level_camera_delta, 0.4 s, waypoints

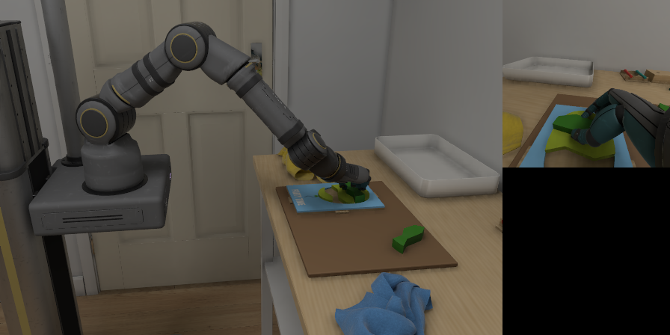R 236 452 990, 11 76 64, 99 -1 -16, 13, tips 13 20 104, 13 54 105, 6 38 53. Base. Camera 490, 0 37 93, 100 1 0

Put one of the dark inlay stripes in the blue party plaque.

R500501500501500500487t501518495i503483494m500500500 B501501499
